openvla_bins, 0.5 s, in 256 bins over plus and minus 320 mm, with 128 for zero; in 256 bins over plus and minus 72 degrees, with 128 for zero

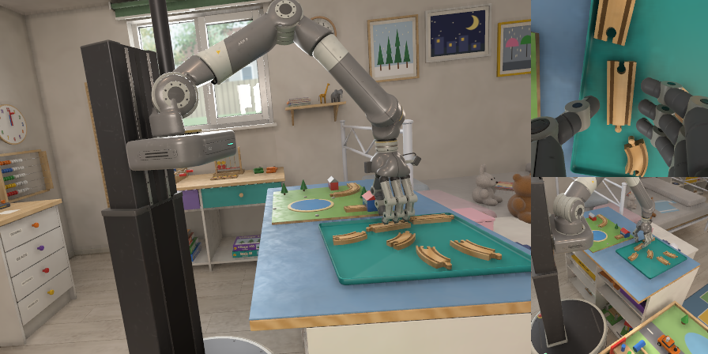R 353 99 926, 10 98 17, 15 15 -98, 50, tips 0 -38 176, 30 35 178, 0 35 179, -30 36 178. Base. Camera 1121, -10 -98 -17

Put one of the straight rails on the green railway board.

129 138 130 128 128 128 83 128 128 128 128 128 128 128 128 128 128 128 128 128 128 128
